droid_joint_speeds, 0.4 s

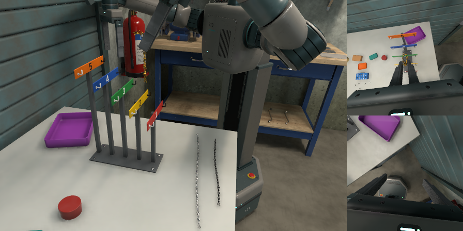R joints 108 33 -88 98 -74 99 -113, 595 -153 1033, 0 0 -100, 0 -100 0, 128. L joints 97 46 -54 85 91 -103 -5, 696 308 1161, 36 -29 -89, -71 -71 -5, 16. Torso joints 603. Camera 1007 860 1303, -52 -71 -48, -82 58 3

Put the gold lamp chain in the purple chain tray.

[0.00, 0.05, 0.00, 0.03, 0.00, 0.01, -0.01, 0.00, 0.26, -0.22, -0.37, 0.33, 0.00, 0.06, 0.71, 0.90, -0.002]
